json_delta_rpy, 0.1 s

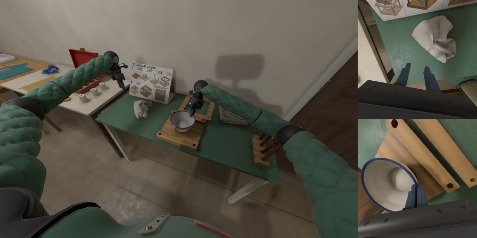R 760 18 105, -16 17 -97, 69 -68 -24, 3. L 880 567 202, 0 0 -100, -58 -81 0, 35. Base. Camera 141 22 683, 70 10 -71, 15 -99 1

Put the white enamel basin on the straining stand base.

{"right": {"position": {"x": 2.4, "y": 0.7, "z": 6.1}, "rotation": {"roll": -0.1, "pitch": -0.3, "yaw": 0.0}, "grip": 0.00}, "left": {"position": {"x": 0.1, "y": -0.2, "z": -0.4}}}
